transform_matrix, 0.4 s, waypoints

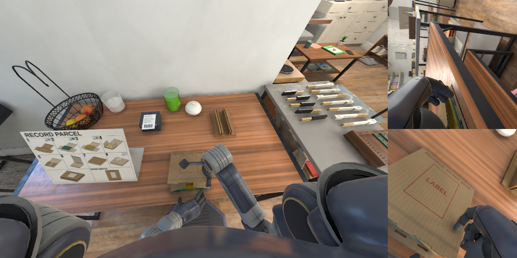R 247 -75 111, -46 1 -89, 89 -2 -46, 44, tips 15 7 119, 15 88 120, 6 43 74, -10 40 66, -22 39 59. L 178 1 29, 67 -3 -75, 2 100 -2, 83, tips 15 2 125, 21 -96 125, 4 -96 125, -12 -97 121, -28 -98 106. Base. Camera 102 -6 711, 57 -5 -82, -9 -100 0
right matrix: 0.018 0.888 -0.459 0.247 1.000 -0.017 0.007 -0.075 -0.002 -0.459 -0.888 0.111; gripper: 0.044; thumb: 0.015 0.007 0.119; index: 0.015 0.088 0.120; middle: 0.006 0.043 0.074; ring: -0.010 0.040 0.066; little: -0.022 0.039 0.059
left matrix: -0.746 0.017 0.665 0.178 -0.004 1.000 -0.030 0.001 -0.666 -0.025 -0.746 0.029; gripper: 0.083; thumb: 0.015 0.002 0.125; index: 0.021 -0.096 0.125; middle: 0.004 -0.096 0.125; ring: -0.012 -0.097 0.121; little: -0.028 -0.098 0.106
base: 0.000 0.000 0.000

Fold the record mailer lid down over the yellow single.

right matrix: 0.017 0.866 -0.500 0.261 1.000 -0.014 0.011 -0.065 0.002 -0.500 -0.866 0.095; gripper: 0.045; index: 0.015 0.090 0.120; ring: -0.010 0.040 0.067; little: -0.021 0.039 0.060
left matrix: -0.721 0.017 0.692 0.178 0.006 1.000 -0.019 0.000 -0.692 -0.010 -0.721 0.024; gripper: 0.084; thumb: 0.015 0.003 0.125; index: 0.021 -0.097 0.125
